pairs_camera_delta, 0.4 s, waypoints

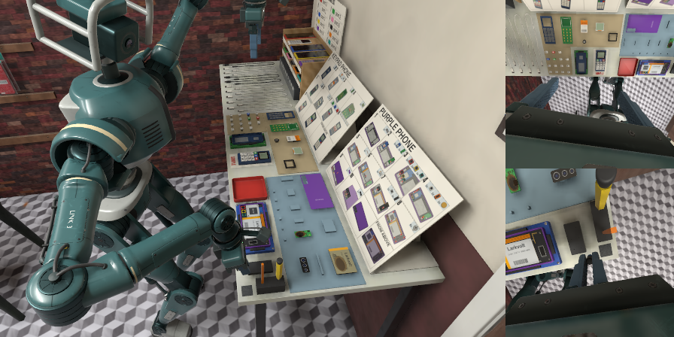R -20 249 820, 26 72 65, 11 64 -76, 11. L 10 -385 1025, 2 76 65, -11 65 -75, 110. Base. Camera 776, -2 -76 -65

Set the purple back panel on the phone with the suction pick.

R: position x=+72 y=-81 z=+90 rotation rx=+0.0 ry=-0.2 rz=+0.1 grip=-11 | L: position x=+0 y=+0 z=+1 | base forward=+0 left=+0 turn_left=+0.0
